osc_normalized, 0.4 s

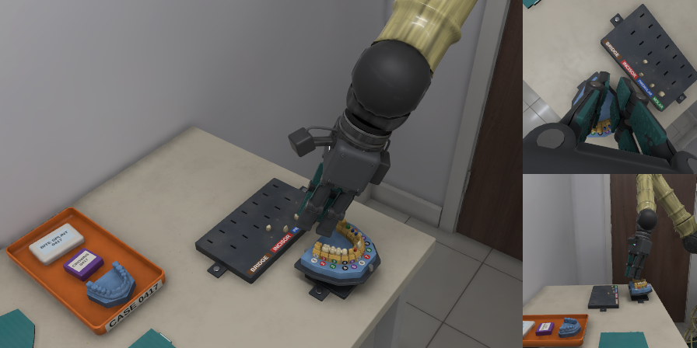R 655 -189 111, 35 -1 -94, -10 -99 -2, 14. Base. Camera 687 355 635, 6 -77 -63, -100 -3 -6

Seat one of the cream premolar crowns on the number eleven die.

[0.078, -0.173, 0.009, 0.037, -0.104, 0.436, 0.76, 0.000, 0.000, 0.000]
